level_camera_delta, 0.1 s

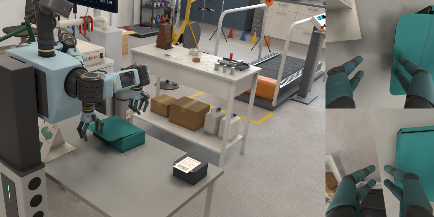R -72 820 1772, 11 99 13, -71 17 -68, 17, tips 18 -17 131, 19 17 131, -19 17 131, -19 -17 131. L -294 873 1573, 7 99 8, 69 -11 71, 75, tips 19 46 132, 19 -45 132, -19 -45 132, -19 44 132. Base. Camera 968, 3 41 91, 100 -7 0

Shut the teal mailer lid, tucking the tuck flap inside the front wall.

R487550516499497499499i500500500m500501500r500500500 L500500500500500500504t500502499i500498499m500498500r500503499
